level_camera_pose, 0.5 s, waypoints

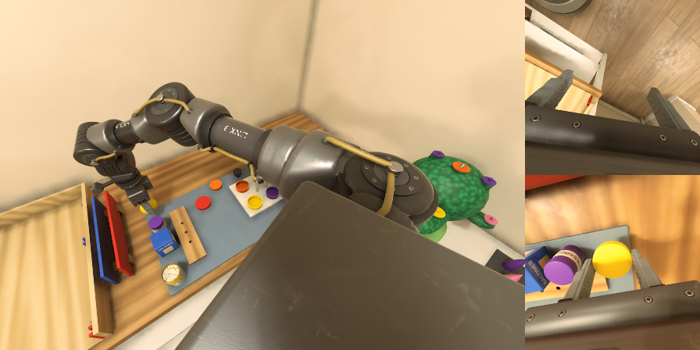R -398 584 391, -1 100 0, -59 0 81, 54. L -508 377 -300, 0 100 0, -58 0 -81, 110. Base. Head -54 48. Camera 1457, 0 74 67, 100 0 0
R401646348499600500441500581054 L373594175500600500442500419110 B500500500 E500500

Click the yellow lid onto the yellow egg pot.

R413635329500600500467500594041
